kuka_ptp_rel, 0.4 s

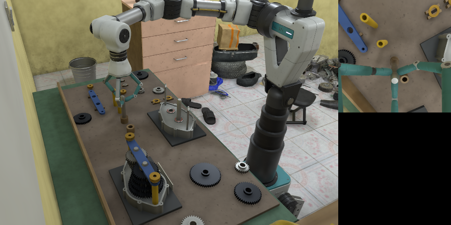R joints 100 22 -100 57 -81 87 88, 686 -96 936, 0 0 -100, -58 81 0, 13, tips 0 -12 166, 11 6 167, -11 7 166. Torso joints 315. Base. Camera 870 830 1563, -31 -76 -57, -93 37 1

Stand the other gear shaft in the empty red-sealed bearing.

PTP_REL {A1 3.16, A2 1.77, A3 1.12, A4 5.29, A5 0.99, A6 2.77, A7 3.60}
GRIP(0.0)
